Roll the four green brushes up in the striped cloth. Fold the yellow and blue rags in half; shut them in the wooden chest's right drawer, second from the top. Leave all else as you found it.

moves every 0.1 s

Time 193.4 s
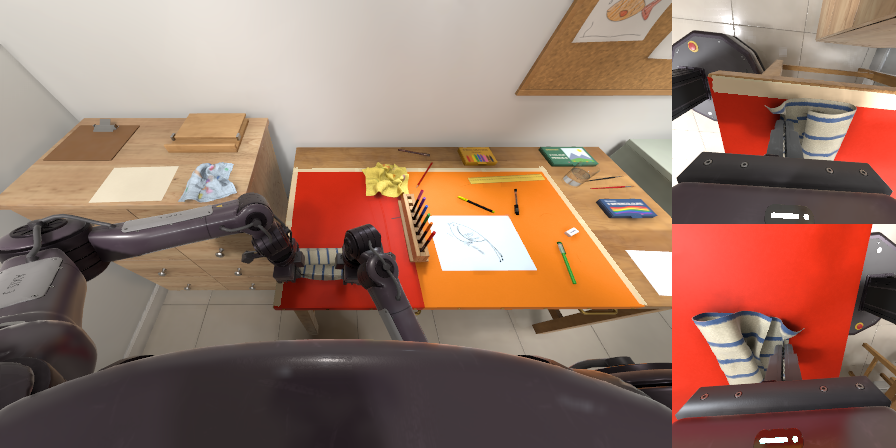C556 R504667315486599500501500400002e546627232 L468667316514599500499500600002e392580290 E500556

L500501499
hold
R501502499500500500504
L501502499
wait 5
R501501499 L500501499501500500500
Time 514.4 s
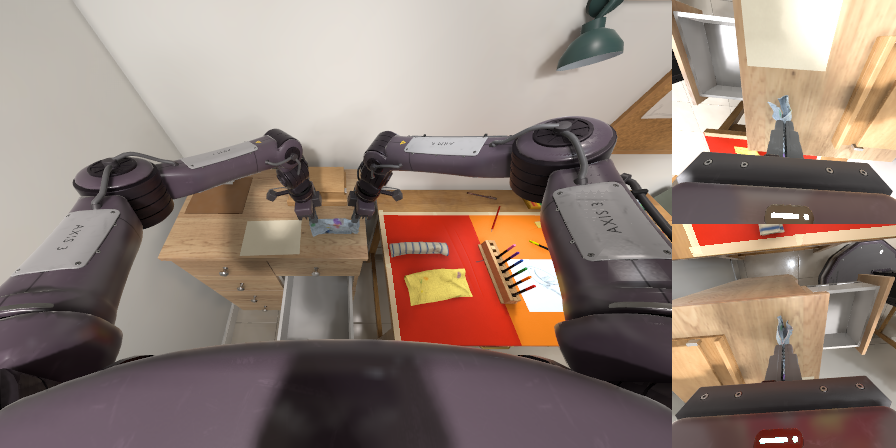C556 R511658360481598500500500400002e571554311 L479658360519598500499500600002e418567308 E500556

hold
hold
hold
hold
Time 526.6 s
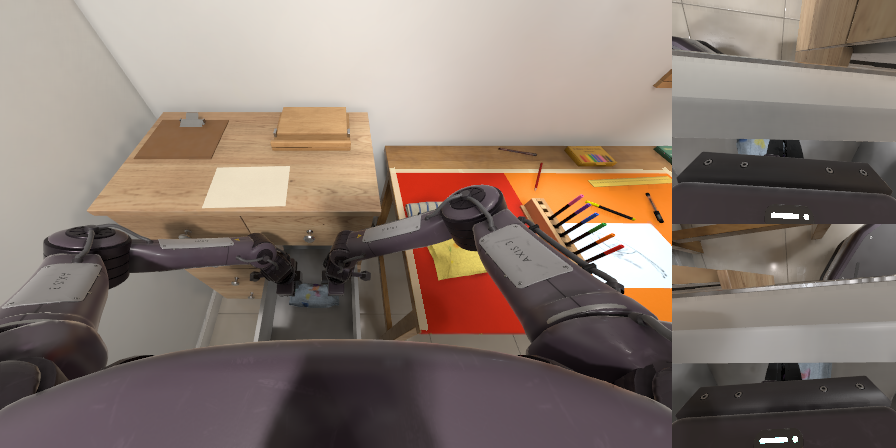C556 R493701320489599510501510400002e557582308 L461701319511599510499490600002e397586290 E500556

R500502504501500500500 L501502504502500500500
hold
hold
L500499499
hold
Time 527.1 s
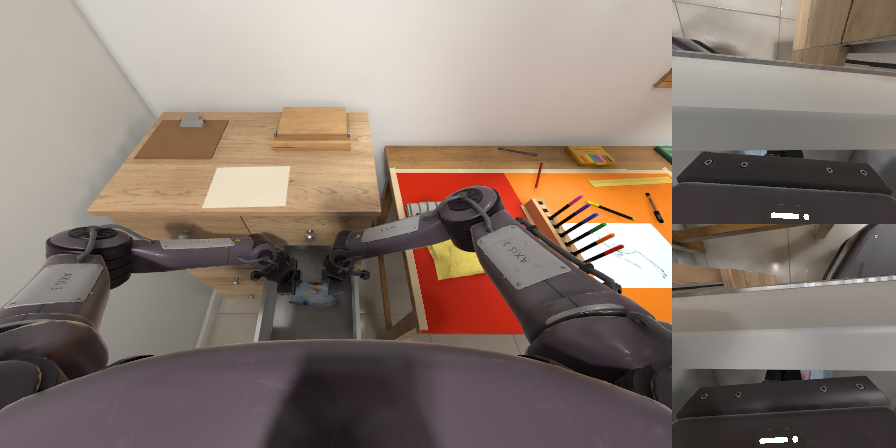C556 R493702321489599510501511401002e556582308 L461702321511599511499489599002e398587290 E500556

hold
hold
R501500500
hold
R500500500
R500499500
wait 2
R501500501501500500500 L501500501
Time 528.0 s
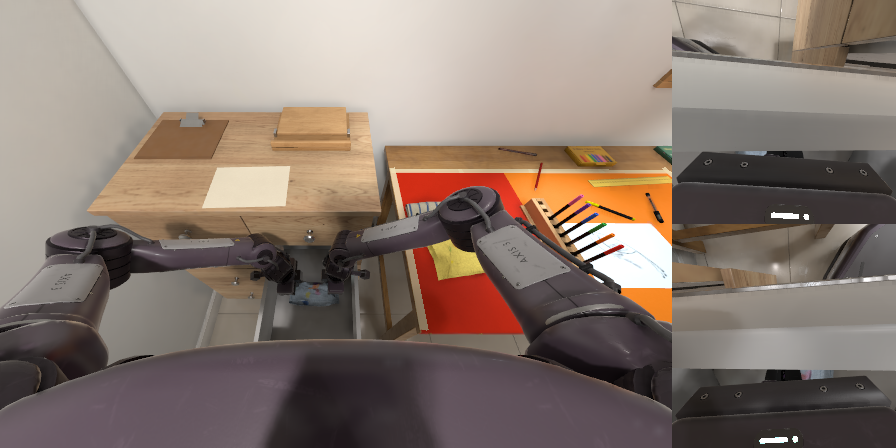C556 R493702321489599510501511401002e556583308 L461702321511599511499489599002e398587290 E500556

R501501503 L501500503
R501501504501500500500 L500501504501500501500
R500501504502500500500 L500501505
R500501504 L500502505501500500500
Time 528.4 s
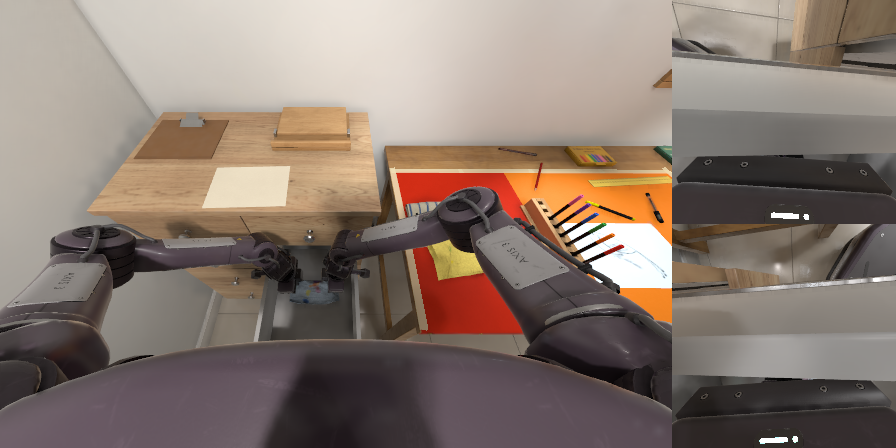C556 R493703323490599512501512401002e556583308 L461702323510599512499488599002e399587291 E500556

R501501504501500500500 L500501505501500500500
R501501505502500500500 L500501505501500500500
L501501504501500500500
R501500501
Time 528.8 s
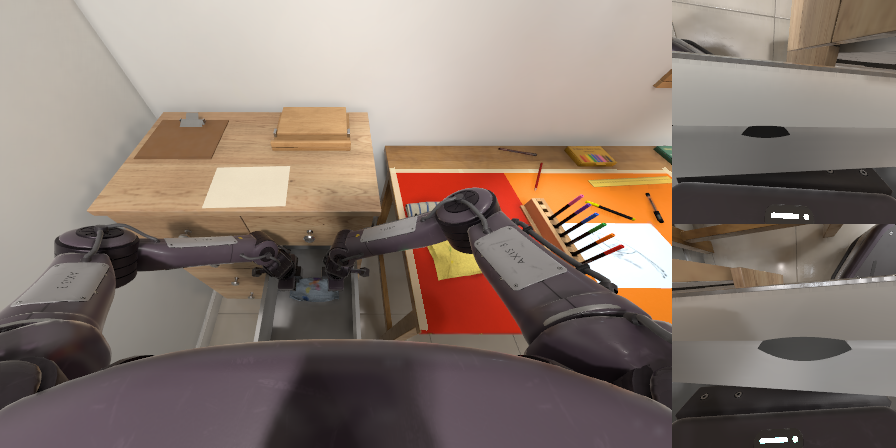C556 R493703325490598514501514401002e555583308 L461703325510599513499487599002e400587291 E500556

hold
hold
L500499499
R500499499500500500520 L500499499501500500520
hold
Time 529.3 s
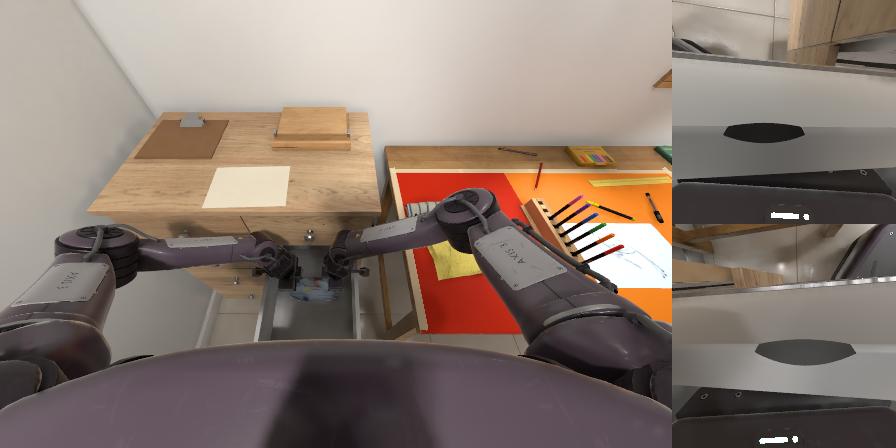C556 R493703325490598514501514401002e555583308 L461703325510599514499486599002e399587291 E500556

hold
hold
hold
hold
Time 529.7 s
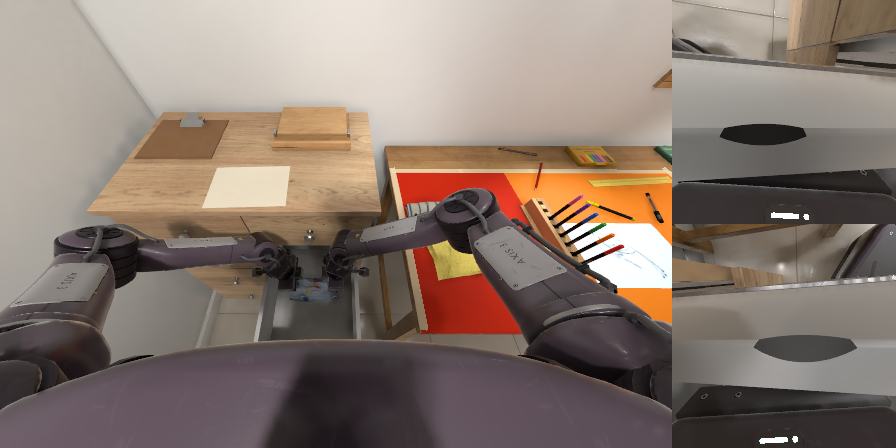C556 R493703325490598514501514401022e555583308 L461703325510598514499486599022e399587291 E500556

hold
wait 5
R501498501501500501500 L501498501
R501497503 L501497503501500500500
R501495505502500500500 L501494505503500500500
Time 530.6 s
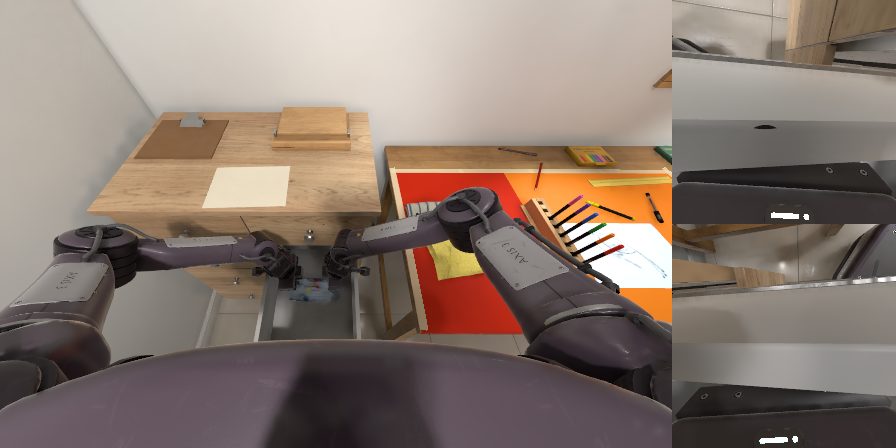C556 R493703326489598515501515401022e556583308 L461703326510598515499485599022e399587291 E500556

R500493505503500500500 L500492505503500500500
R500489503 L500490503502500500500
R501486501501500500500 L500487501
R501483498 L501483498
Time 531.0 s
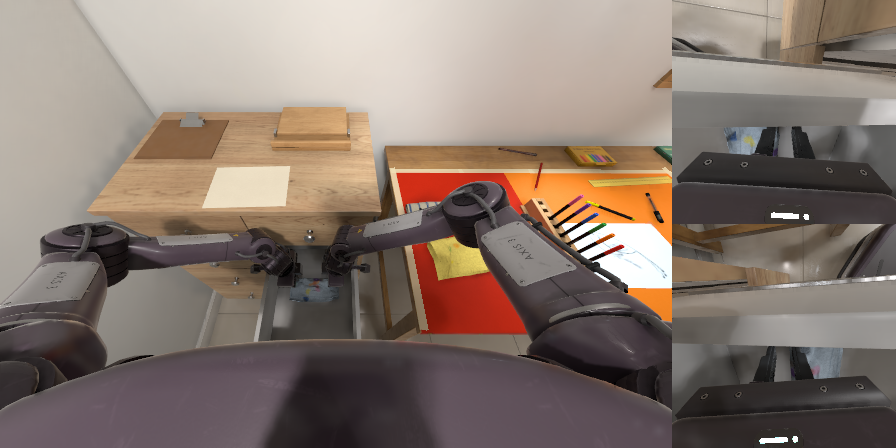C556 R493697327489598518501518402022e557580309 L461698327510598518499482598022e397585291 E500556

R501481494499500500500e505488504 L500480495499500500500
R501478492498500500500e506486504 L500478491498500500500
R502477490498500500500e506486504 L500477490498500500500
R502476488497500500500 L499476487497500501500
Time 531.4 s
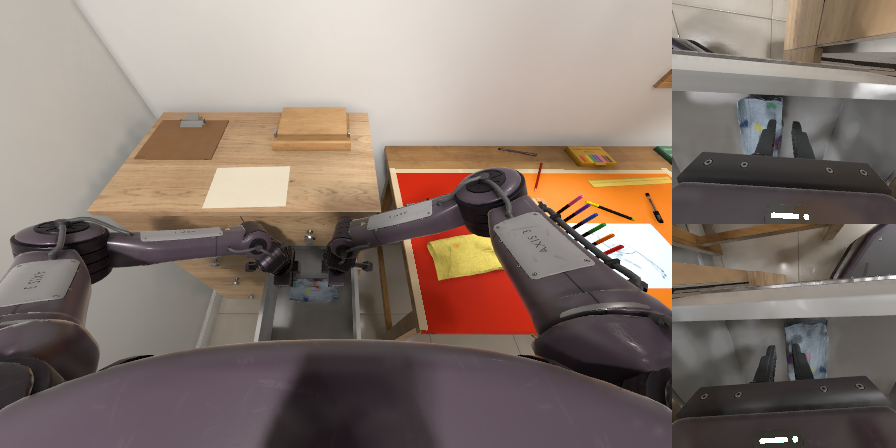C556 R494688324489598515501516401022e560574311 L461688323510598515499485599022e393581290 E500556

R502474485496500500500 L499474485496500501500e492487500
R503473484496500500500 L499473485496500500500e493486500
R502474485497500500500 L499474486497500500500
R502480488498500500500 L499479488497500500500
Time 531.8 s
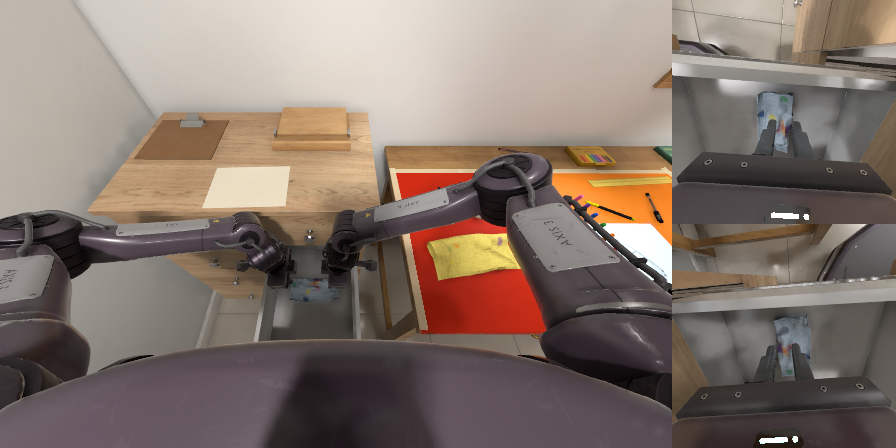C556 R494677318489599510501510401022e565568312 L460677317510599510499490599022e389575289 E500556

R502486491498500500500 L499485491
R501492495 L500492495
hold
hold
hold
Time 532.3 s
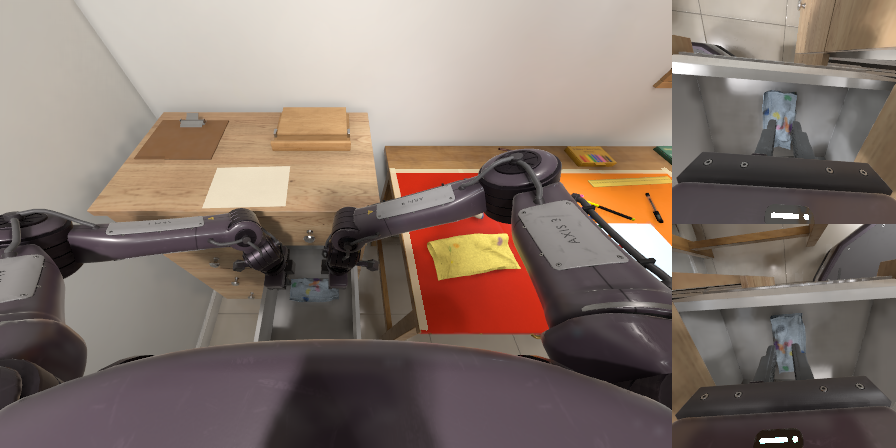C556 R495674316489599509501509400022e566566312 L459674316510599509499491600022e388574288 E500556

hold
R501499499
R501496499 L501496499
R501491500e500491500 L501491499e502491502
R501485500e499484500 L500485499e502484502
